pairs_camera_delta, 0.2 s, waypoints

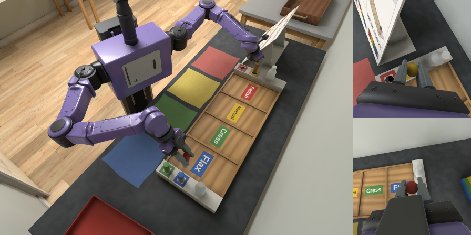R 42 157 802, 58 71 41, -54 71 -46, 30. L 492 -335 1247, 56 27 79, 37 76 -52, 27. Base. Camera 1800, -3 -56 -83

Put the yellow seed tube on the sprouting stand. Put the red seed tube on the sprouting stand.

R: position x=+0 y=+0 z=+0 grip=-10 | L: position x=-1 y=+4 z=+6 grip=-10 | base forward=+0 left=+0 turn_left=+0.0
